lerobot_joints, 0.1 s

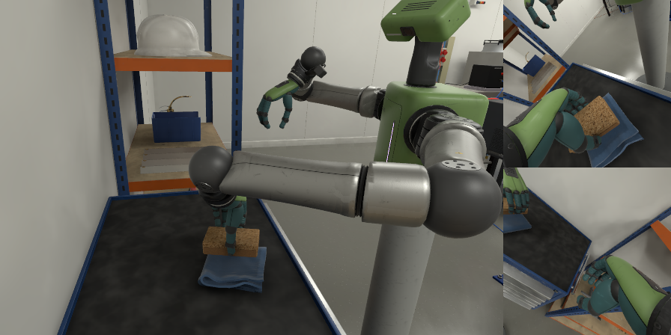R joints 92 33 -63 126 70 -98 66, 433 -41 234, 5 1 -100, 93 36 5, 31, tips 15 24 124, 21 70 125, 4 70 125, -13 71 122, -28 73 109. L joints 97 72 -99 88 -50 79 100, 482 373 87, 0 -2 -100, 2 100 -2, 56, tips 16 -9 125, 21 -81 125, 4 -80 125, -12 -79 122, -27 -78 109. Camera 381 948 464, 11 -93 -35, -99 -13 3
{"right_j1.pos": 91.8, "right_j2.pos": 32.9, "right_j3.pos": -63.0, "right_j4.pos": 126.4, "right_j5.pos": 69.9, "right_j6.pos": -98.2, "right_j7.pos": 65.5, "right_grip.pos": 32, "right_thumb_x.pos": 15.0, "right_thumb_y.pos": 23.9, "right_thumb_z.pos": 124.2, "right_index_x.pos": 21.0, "right_index_y.pos": 69.7, "right_index_z.pos": 125.0, "right_middle_x.pos": 4.0, "right_middle_y.pos": 69.9, "right_middle_z.pos": 125.5, "right_ring_x.pos": -12.6, "right_ring_y.pos": 70.8, "right_ring_z.pos": 121.9, "right_little_x.pos": -27.6, "right_little_y.pos": 72.5, "right_little_z.pos": 108.9, "left_j1.pos": 96.6, "left_j2.pos": 72.0, "left_j3.pos": -98.6, "left_j4.pos": 88.0, "left_j5.pos": -50.2, "left_j6.pos": 79.1, "left_j7.pos": 100.1, "left_grip.pos": 58, "left_thumb_x.pos": 16.5, "left_thumb_y.pos": -9.4, "left_thumb_z.pos": 124.5, "left_index_x.pos": 21.2, "left_index_y.pos": -80.6, "left_index_z.pos": 125.3, "left_middle_x.pos": 4.2, "left_middle_y.pos": -80.0, "left_middle_z.pos": 125.1, "left_ring_x.pos": -12.4, "left_ring_y.pos": -79.2, "left_ring_z.pos": 121.6, "left_little_x.pos": -27.5, "left_little_y.pos": -77.6, "left_little_z.pos": 109.0}

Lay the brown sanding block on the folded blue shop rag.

{"right_j1.pos": 91.8, "right_j2.pos": 32.9, "right_j3.pos": -63.0, "right_j4.pos": 126.4, "right_j5.pos": 69.9, "right_j6.pos": -98.2, "right_j7.pos": 65.5, "right_grip.pos": 32, "right_thumb_x.pos": 15.2, "right_thumb_y.pos": 23.5, "right_thumb_z.pos": 124.1, "right_index_x.pos": 20.9, "right_index_y.pos": 69.9, "right_index_z.pos": 125.0, "right_middle_x.pos": 4.0, "right_middle_y.pos": 70.0, "right_middle_z.pos": 125.4, "right_ring_x.pos": -12.6, "right_ring_y.pos": 70.8, "right_ring_z.pos": 121.8, "right_little_x.pos": -27.6, "right_little_y.pos": 72.7, "right_little_z.pos": 108.9, "left_j1.pos": 94.4, "left_j2.pos": 75.2, "left_j3.pos": -99.3, "left_j4.pos": 89.4, "left_j5.pos": -51.2, "left_j6.pos": 75.0, "left_j7.pos": 101.1, "left_grip.pos": 43, "left_thumb_x.pos": 14.4, "left_thumb_y.pos": -43.3, "left_thumb_z.pos": 117.5, "left_index_x.pos": 20.9, "left_index_y.pos": -62.3, "left_index_z.pos": 122.4, "left_middle_x.pos": 3.9, "left_middle_y.pos": -69.8, "left_middle_z.pos": 123.2, "left_ring_x.pos": -12.6, "left_ring_y.pos": -74.3, "left_ring_z.pos": 121.0, "left_little_x.pos": -27.6, "left_little_y.pos": -76.6, "left_little_z.pos": 109.1}
